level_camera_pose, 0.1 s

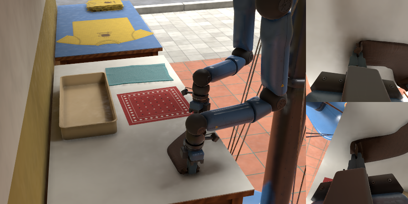R 179 868 1414, -5 100 -8, -57 -9 -81, 4. L 126 893 1132, -4 99 14, -24 -15 96, 5. Base. Camera 909, -1 47 88, 100 2 0
R545717603495600492443491419004 L531723533496599514476485596005 B500500500

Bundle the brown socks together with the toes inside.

R541710598499600499445498416000 L531724533496599514476485596000
